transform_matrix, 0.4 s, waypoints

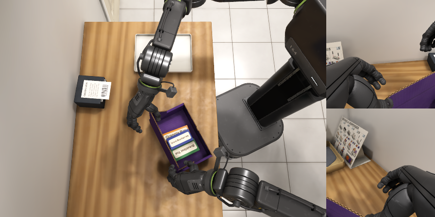R 641 -49 319, -9 50 -86, 100 6 -7, 50, tips 13 8 105, 18 71 105, 3 71 105, -10 71 102, -23 73 92. L 611 102 315, -2 -50 -87, -100 4 0, 26, tips 13 -20 104, 18 -59 105, 3 -59 105, -11 -59 102, -23 -61 92. Base. Camera 666 109 1056, -11 -24 -96, -90 43 0
right matrix: -0.018 0.996 -0.087 0.641 0.865 0.059 0.499 -0.049 0.502 -0.066 -0.862 0.319; gripper: 0.050; thumb: 0.013 0.008 0.105; index: 0.018 0.071 0.105; middle: 0.003 0.071 0.105; ring: -0.010 0.071 0.102; little: -0.023 0.073 0.092
left matrix: -0.039 -0.999 -0.020 0.611 -0.867 0.044 -0.496 0.102 0.496 -0.002 -0.868 0.315; gripper: 0.026; thumb: 0.013 -0.020 0.104; index: 0.018 -0.059 0.105; middle: 0.003 -0.059 0.105; ring: -0.011 -0.059 0.102; little: -0.023 -0.061 0.092
base: 0.000 0.000 0.000

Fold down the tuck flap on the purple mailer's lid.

right matrix: -0.019 0.996 -0.087 0.640 0.865 0.060 0.499 -0.049 0.502 -0.066 -0.862 0.319; ring: -0.010 0.072 0.102; little: -0.023 0.072 0.092
left matrix: -0.040 -0.999 -0.021 0.611 -0.863 0.045 -0.504 0.104 0.504 -0.002 -0.864 0.314; index: 0.018 -0.058 0.105
base: 0.001 0.000 0.001
